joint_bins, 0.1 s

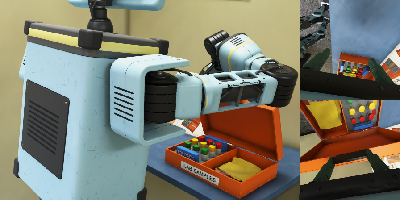R joints 99 23 -77 98 67 -95 70, 525 -71 297, 43 1 -90, -2 100 0, 80. L joints 78 68 -72 108 102 -76 -54, 414 297 179, 0 -41 -91, 100 0 0, 100. Torso joints 511. Base. Camera -514 -827 636, 63 72 -28, 76 -65 2

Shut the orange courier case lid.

126 130 127 137 125 126 135 176 128 128 128 128 128 128 128 232 128 128 128 128
